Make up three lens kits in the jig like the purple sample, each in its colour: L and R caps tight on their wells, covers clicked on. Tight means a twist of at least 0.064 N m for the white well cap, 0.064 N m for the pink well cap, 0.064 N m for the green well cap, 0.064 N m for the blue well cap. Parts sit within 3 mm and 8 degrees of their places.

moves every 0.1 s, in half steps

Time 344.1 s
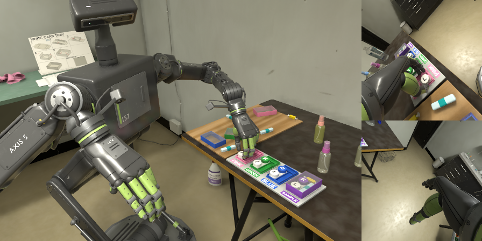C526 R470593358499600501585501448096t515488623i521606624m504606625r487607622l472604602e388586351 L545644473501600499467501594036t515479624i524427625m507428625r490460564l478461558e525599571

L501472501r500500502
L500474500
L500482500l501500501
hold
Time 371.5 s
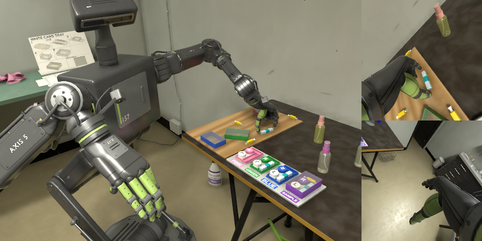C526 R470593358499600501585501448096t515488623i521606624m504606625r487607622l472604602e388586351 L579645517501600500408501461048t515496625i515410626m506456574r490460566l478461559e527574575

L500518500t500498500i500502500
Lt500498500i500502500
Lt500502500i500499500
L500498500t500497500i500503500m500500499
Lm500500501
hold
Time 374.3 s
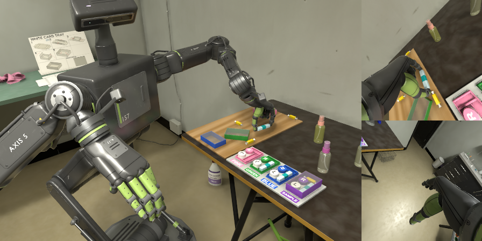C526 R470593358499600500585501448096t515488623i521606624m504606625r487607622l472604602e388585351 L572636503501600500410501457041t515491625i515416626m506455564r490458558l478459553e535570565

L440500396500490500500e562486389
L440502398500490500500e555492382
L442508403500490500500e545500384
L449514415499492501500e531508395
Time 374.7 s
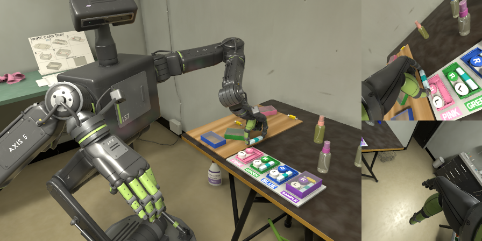C526 R470593358499600501585501448096t515488623i521606624m504606625r487607622l472604602e388585351 L559637481501600500413501450041t515491625i515416626m506455564r490458558l478459553e546568540

L462518434499494501500e518512414
L473518456500496500500
L486518477
L494516492499498501500
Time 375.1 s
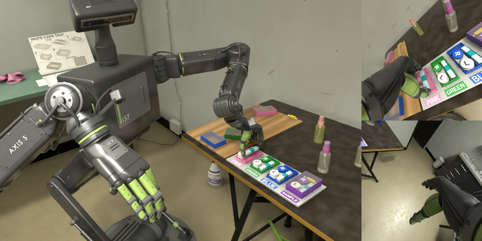C526 R470593358499600501585501448096t515488623i521606624m504606625r487607622l472604602e388586351 L552642470501600500415501447041t515491625i515416626m506455564r490458558l478459553e549571526

L499512499
hold
L500500503
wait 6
L499498504
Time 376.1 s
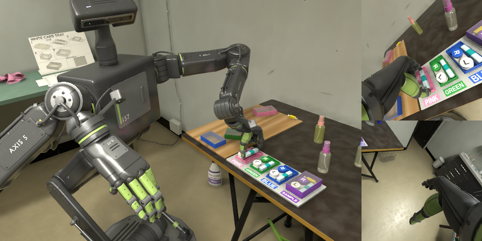C526 R470593358499600501585501448096t515488623i521606624m504606625r487607622l472604602e388586351 L553643469500600500415500447041t515491625i515416626m506455564r490458558l478459553e549572526

hold
hold
hold
L500504503
L500508503
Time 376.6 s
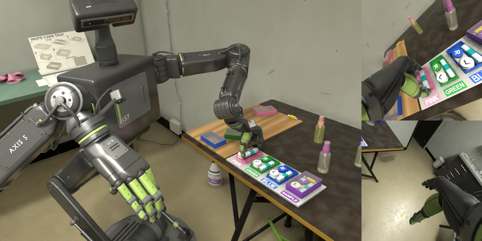C526 R470593358499600501585501448096t515488623i521606624m504606625r487607622l472604602e388586351 L552643470500600500415500447041t515491625i515416626m506455564r490458558l478459553e549572526

L500512503
L499512501
L499510501
L500506503t500495500i500505500r500499500
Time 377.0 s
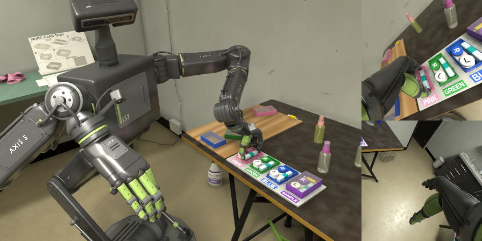C526 R470593358499600501585501448096t515488623i521606624m504606625r487607622l472604602e388586351 L552646470500600500415500447041t515491625i515416626m506455564r490458558l478459553e549573526

L500502503t500498500i500502500r500499500
Lt500501500i500499500r500501500
Lt500503500i500497500r500501500
Lt500503500i500497500
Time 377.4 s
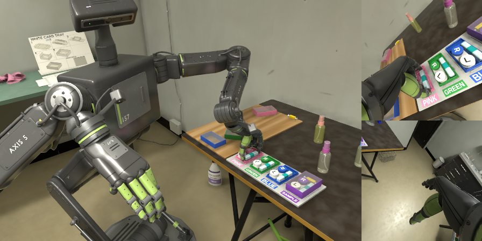C526 R470593358499600501585501448096t515488623i521606624m504606625r487607622l472604602e388586351 L553646470500600500415500447043t515493625i515415626m506455564r490459558l478459553e549574526

hold
Li500498500m500501504r500500502l500501502
Li500498500m500500506r500501504l501502503
Lt500501500m500500506l500501505
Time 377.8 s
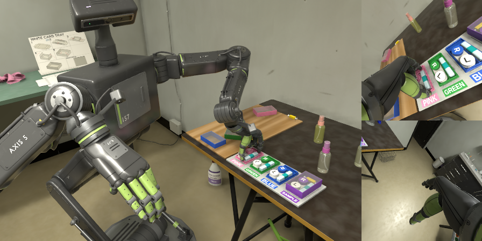C526 R470593358499600501585501448096t515488623i521606624m504606625r487607622l472604602e388586351 L553646470500600500415500447046t515495625i515412626m506456568r490459560l478460554e549574526

Lm500500506
Lr500500502l500500503
Lr500500502
L499494501r500500502
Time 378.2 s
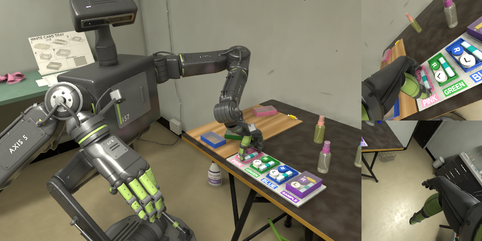C526 R470593358499600501585501448096t515488623i521606624m504606625r487607622l472604602e388586351 L553646470500600500415500447047t515496625i515411626m506456573r490460563l478461558e549574526

L499486501m500500501r500500502l501500501
L499478501r500500502
L501474513t500497500i500503500r500500502
L512476562500498500500e490478567
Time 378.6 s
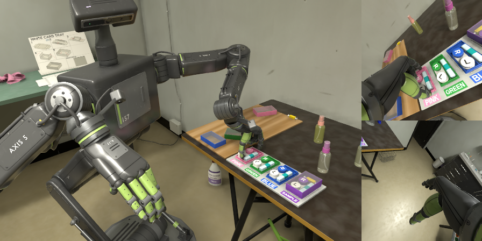C526 R470593358499600501585501448096t515488623i521606624m504606625r487607622l472604602e388586351 L553643471501600500415500447046t515495625i515412626m506456574r490460565l479461559e549572527

L523482616
L525494637500498500500t500497500i500503500
L520504624500498500500t500497500i500503500
L512502571i500503500
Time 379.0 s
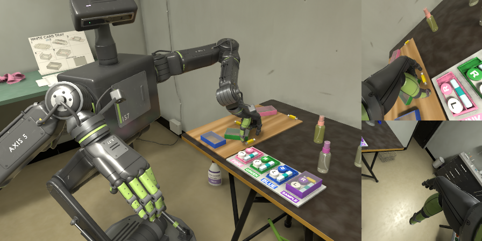C526 R470593359499600501585501448096t515488623i521606624m504606625r487607622l472604602e388585351 L557641496501600499416500445041t515491625i515416626m506456574r490460566l479461559e541571554

L504500524t500497500i500502500
Lt501490499i501510499m500500499r500500499l500500499
Lt500498500i500501500m500501500r499500500l500500501
Lt501488499i501512499m500500499r500500499l500500499
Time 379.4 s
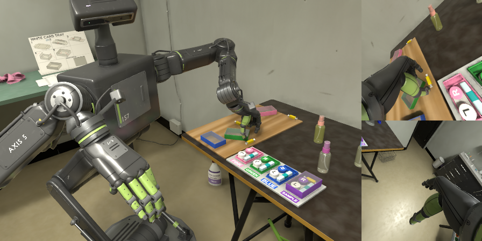C526 R470593358499600501585501448096t515488623i521606624m504606625r487607622l472604602e388585351 L558641499501600500416501445030t515485624i515422625m506456574r490460565l479461559e539571558

Lt500504500i500495500m500500501r500500501l500500501
L499498501
hold
hold
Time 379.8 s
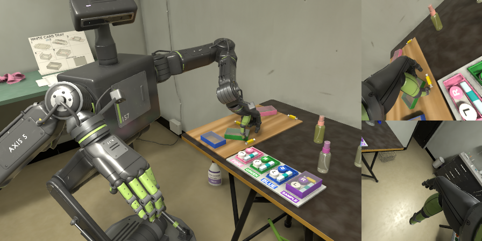C526 R470593358499600501585501448096t515488623i521606624m504606625r487607622l472604602e388585351 L558641499501600500416501445035t515488624i515418625m506456575r490460566l479461560e539571558

L500508500
L500518500499498499500
L500524500
L500526500t500498500
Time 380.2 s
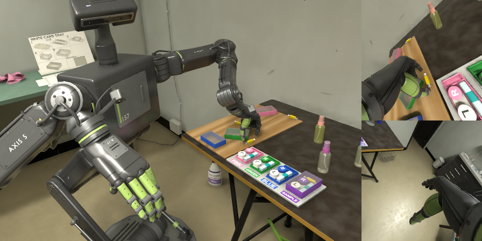C526 R470593358499600501585501448096t515488623i521606624m504606625r487607622l472604602e388585351 L558645499501600499417501444036t515488624i515418625m506456575r490460566l479461560e540573557

L499524501t500494500i500505500m500500498r500500499l500500499
L499518501t500498500i500503500m500500499r500499500e503498492
L499510501t500496500i500504500m500500499r500500499e503496494
Lt500501500i499500500m500500501r500500501e500502500
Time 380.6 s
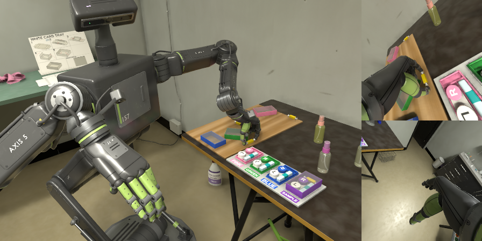C526 R470593358499600501585501448096t515488623i521606624m504606625r487607622l472604602e388585351 L558649499501600499417501445031t515485624i515421625m506456574r490460566l478461559e541573555

hold
Lt500496500i500505500
hold
Li500505500
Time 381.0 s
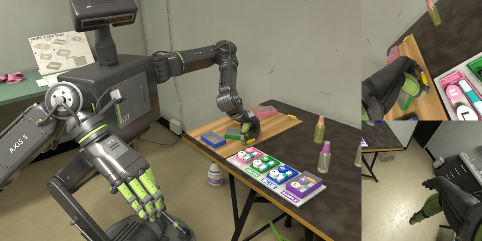C526 R470593358499600501585501448096t515488623i521606624m504606625r487607622l472604602e388586351 L558649499501600499417501445028t515483624i515424626m506456574r490460567l478461559e541574556

Lt500498500i500503500r500500499
Lt500495499i501506499m500500497r500500497l501500498
hold
Lt500493499i501507499m500500497r500500497l501500497
Li500506499m500500497r500500497
